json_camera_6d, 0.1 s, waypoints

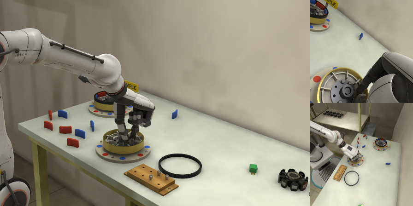R -83 106 1405, -4 93 37, 67 -25 70, 3, tips 21 49 176, 23 83 179, 9 63 89, -15 60 80, -31 59 73. Base. Camera 1544, 4 -93 -37
{"arm": {"position": [-0.083, 0.106, 1.405], "rotation": [-0.738, -0.275, 0.616, 0.674, -0.248, 0.696], "gripper": 0.003, "thumb": [0.021, 0.049, 0.176], "index": [0.023, 0.083, 0.179], "middle": [0.009, 0.063, 0.089], "ring": [-0.015, 0.060, 0.080], "little": [-0.031, 0.059, 0.073]}, "base": [0.000, 0.000, 0.000]}

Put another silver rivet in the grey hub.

{"arm": {"position": [-0.062, 0.099, 1.367], "rotation": [-0.799, -0.255, 0.545, 0.601, -0.278, 0.750], "gripper": 0.005, "thumb": [0.021, 0.048, 0.176], "index": [0.022, 0.086, 0.179], "middle": [0.008, 0.062, 0.101], "ring": [-0.015, 0.060, 0.088], "little": [-0.030, 0.056, 0.082]}, "base": [0.000, 0.000, 0.000]}
